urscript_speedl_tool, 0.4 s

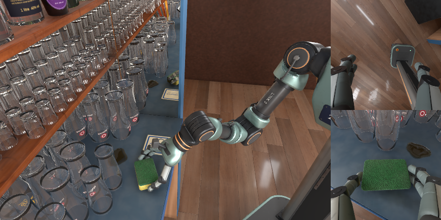R -69 605 440, -68 72 -13, -26 -7 96, 96, tips 0 -57 146, 12 57 147, -12 57 147. L 546 443 45, 0 100 0, -55 0 83, 126, tips 0 75 145, 12 -74 147, -12 -74 147. Camera 630, -1 62 78, 100 2 0

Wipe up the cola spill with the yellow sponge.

speedl(in_tool([0.000, 0.000, 0.000, 0.00, 0.00, 0.00]), a=5) # right
rq_move(112) # right
set_thumb([0.000, 0.007, 0.000]) # right
set_index([0.000, -0.010, 0.000]) # right
set_middle([0.000, -0.009, 0.000]) # right
speedl(in_tool([0.000, 0.000, 0.000, 0.00, 0.00, 0.00]), a=5) # left
rq_move(0) # left
set_thumb([0.000, 0.000, 0.000]) # left
set_index([0.000, 0.000, 0.000]) # left
set_middle([0.000, 0.000, 0.000]) # left
